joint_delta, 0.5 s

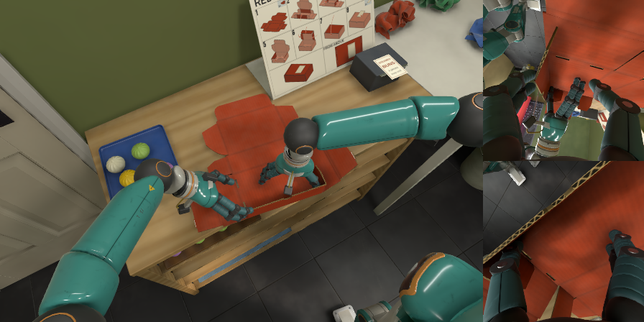R joints 91 16 -80 69 81 -79 17, 480 65 817, 1 0 -100, 58 82 1, 126, tips 0 -73 146, 12 76 146, -12 75 146. L joints 83 70 -91 85 -40 57 14, 481 216 864, -10 -63 -77, 98 5 -17, 83, tips 0 49 147, 12 -49 147, -12 -52 148. Torso joints 468. Base. Camera 216 269 1531, 46 -13 -88, -36 -93 -5

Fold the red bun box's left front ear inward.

R491554456673341560655500t500498499i500496502m500497501 L405548556429591507399501t500502499i500500499m500502499 T499 B500500500
